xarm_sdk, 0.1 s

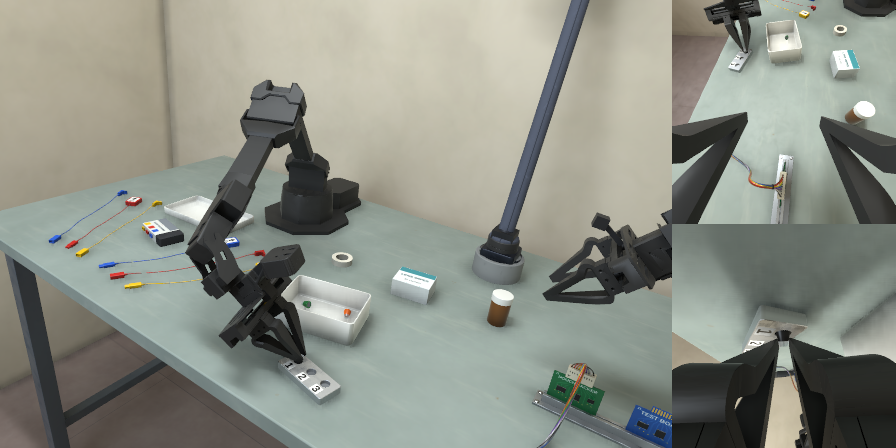R 501 -136 829, -23 70 -68, -96 -28 4, 10. L 329 151 981, 12 -69 -72, -99 -8 -9, 66. Camera 953 203 1290, -76 -50 -41, -57 82 8
right.set_servo_cartesian([501.5, -135.7, 829.3, 176.7, 47.1, -76.3])
right.set_gripper_position(123)
left.set_servo_cartesian([328.9, 150.8, 981.2, -172.7, -43.8, -90.3])
left.set_gripper_position(850)

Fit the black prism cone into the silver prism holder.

right.set_servo_cartesian([501.4, -135.7, 829.3, 176.7, 47.1, -76.3])
right.set_gripper_position(83)
